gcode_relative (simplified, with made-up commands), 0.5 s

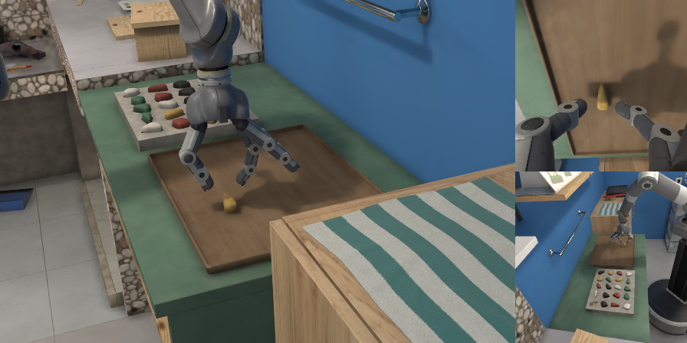R 309 -415 69, -9 -7 -99, 65 -76 0, 42, tips 0 -33 176, 30 125 157, 0 32 178, -30 125 157. Base. Camera -622 -1006 628, 78 44 -45, 46 -88 -5

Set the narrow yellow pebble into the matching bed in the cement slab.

G91 G1 X-8.3 Y-11.0 Z-12.6 A-0.2 B0.2 C-0.2 S42.8
M100 (thumb) 0.0 -1.1 -0.1
